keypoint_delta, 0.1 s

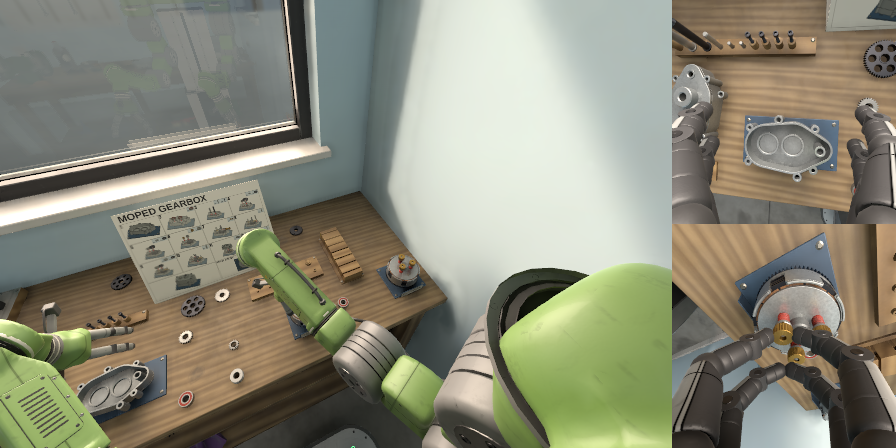R -87 671 345, 32 95 0, 1 0 100, 14, tips 18 -15 147, 18 14 147, -18 7 144, -18 -6 143. L -553 613 197, -29 91 30, 89 15 43, 126, tips 18 74 147, 18 -74 147, -18 -74 147, -18 74 147. Base. Camera 778, 0 72 70, 100 0 0

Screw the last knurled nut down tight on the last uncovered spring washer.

R501500504496499500503499473t500510496i499487495m500497498r500503498 L500500500500500500500500500 B500500500
